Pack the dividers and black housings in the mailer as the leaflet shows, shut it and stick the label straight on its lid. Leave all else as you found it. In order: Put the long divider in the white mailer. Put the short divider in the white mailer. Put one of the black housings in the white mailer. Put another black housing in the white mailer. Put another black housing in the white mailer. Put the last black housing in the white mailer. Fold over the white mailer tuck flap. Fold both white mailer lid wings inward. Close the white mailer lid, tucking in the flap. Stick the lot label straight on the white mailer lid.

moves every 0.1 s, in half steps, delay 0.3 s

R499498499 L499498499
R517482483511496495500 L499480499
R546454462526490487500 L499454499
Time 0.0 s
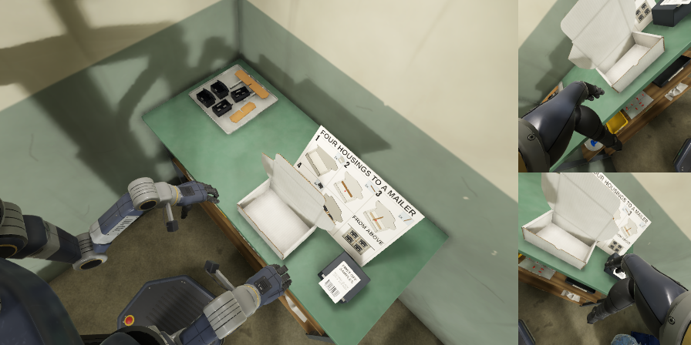C562 R507715279500600503580498561096t515488623i521606624m504606625r487607622l472604602e452728236 L456730338501600499413501450096t515512623i521394624m504394625r487393622l472396602e377726301

R567438445536486483500 L499436499
R571434441541484483500 L499432499
R552450456531486487500 L499450499
R522476479 L499478499
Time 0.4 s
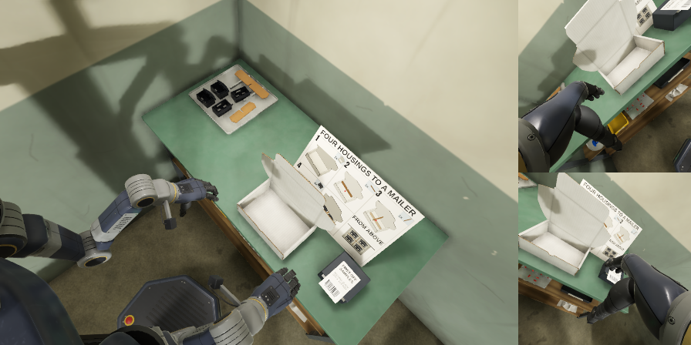C562 R516707273508598520575481564096t515488623i521606624m504606625r487607622l472604602e457727240 L456722338502600499413501450096t515512623i521394624m504394625r487393622l472396602e383725305

hold
R493500501500500500500
hold
hold
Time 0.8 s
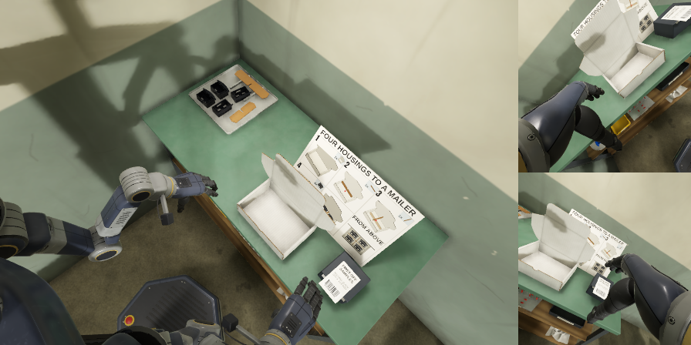C562 R524700267512593534569468565096t515488623i521606624m504606625r487607622l472604602e465726244 L457715338501600499413501450096t515512623i521394624m504394625r487393622l472396602e387723307

hold
hold
R496498498 L497498500
hold
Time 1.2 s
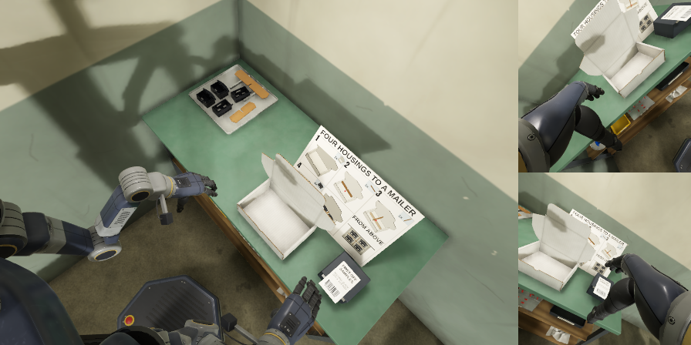C562 R523700267512593534569468565096t515488623i521606624m504606625r487607622l472604602e465726243 L456715338501600499413501450096t515512623i521394624m504394625r487393622l472396602e387723307

hold
R497498500
hold
hold
B506504497
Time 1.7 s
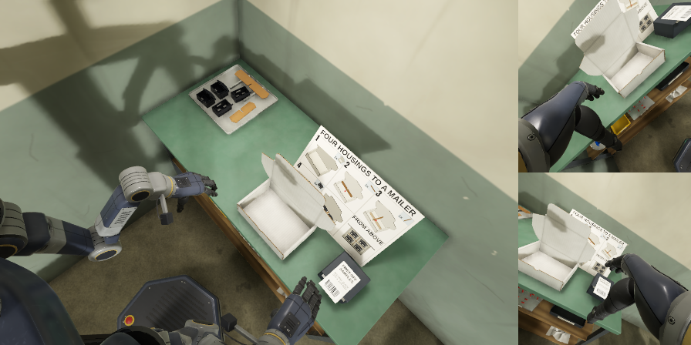C562 R523700267512593534569468565096t515488623i521606624m504606625r487607622l472604602e465726243 L456715338501600499413501450096t515512623i521394624m504394625r487393622l472396602e387723307

B514510492
B524517486
B532523481
B540528477
B545532474
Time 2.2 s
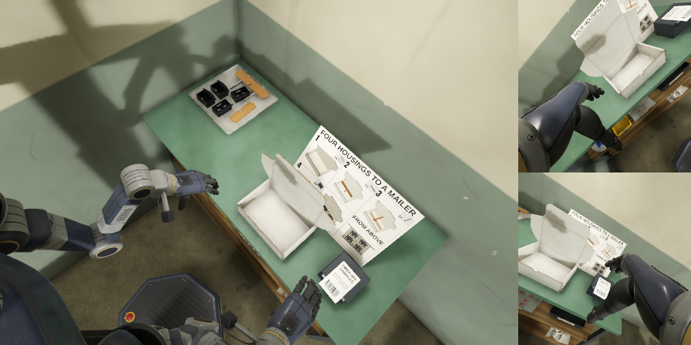C562 R523700270512593534570468563096t515488623i521606624m504606625r487607622l472604602e464726249 L458715343501600500412501452096t515512623i521394624m504394625r487393622l472396602e389723315

B550535472
B552536470
B552536470
B551535470
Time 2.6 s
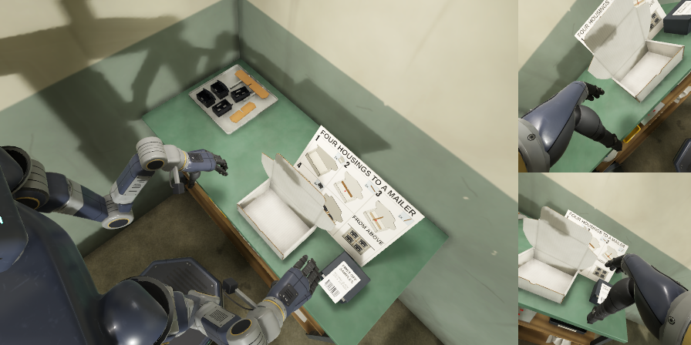C562 R525700286515593533575468558096t515488623i521606624m504606625r487607622l472604602e464726268 L465715363501600499409501459096t515512623i521394624m504394625r487393622l472396602e394723339

B549533472
B544531475
B537527478
B530521482
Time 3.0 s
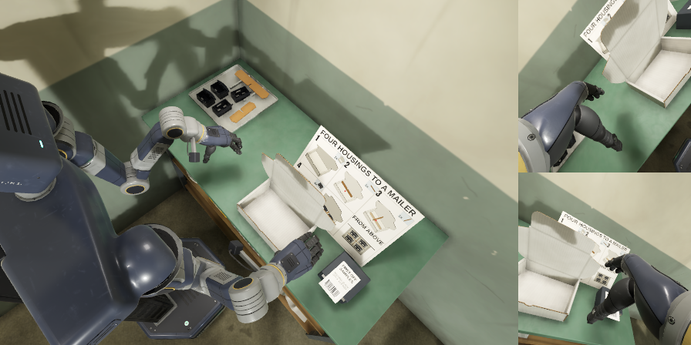C562 R528700302518593531580468550096t515488623i521606624m504606625r487607622l472604602e466726289 L476715384501600499405501468096t515512623i521394624m504394625r487393622l472396602e403723367

B522515488
B512509493
hold
hold
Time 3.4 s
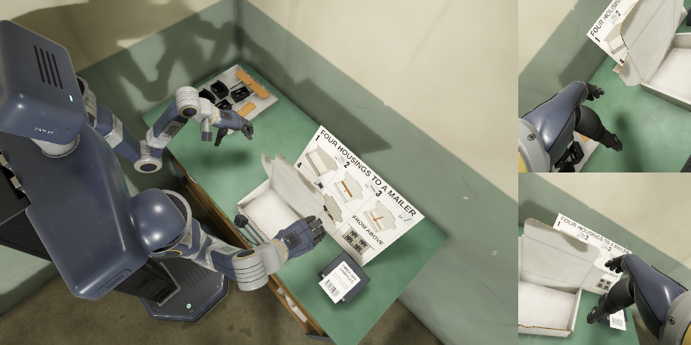C562 R530700312520593530583468546096t515488623i521606624m504606625r487607622l472604602e468726302 L483715397501600498404501473096t515512623i521394624m504394625r487393622l472396602e409723383

hold
hold
hold
hold
